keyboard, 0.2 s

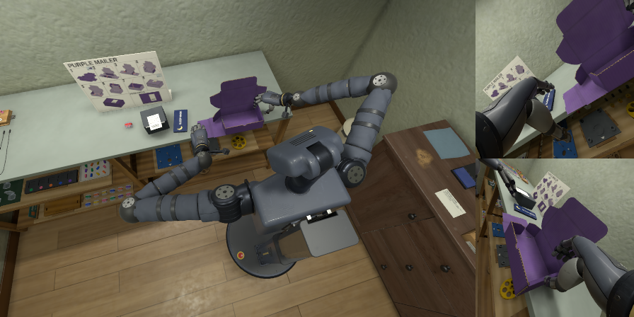R 138 893 729, -32 94 15, -84 -35 41, 47, tips 15 16 124, 21 78 125, 4 78 126, -13 78 121, -28 80 109. L -152 923 566, -11 88 46, 19 47 -86, 96, tips 15 12 123, 21 -106 124, 4 -107 125, -12 -106 122, -28 -104 102. Base. Camera 1810, 2 90 44, 100 -2 0

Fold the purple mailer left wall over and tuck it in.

R> a1 s2 e3 x1
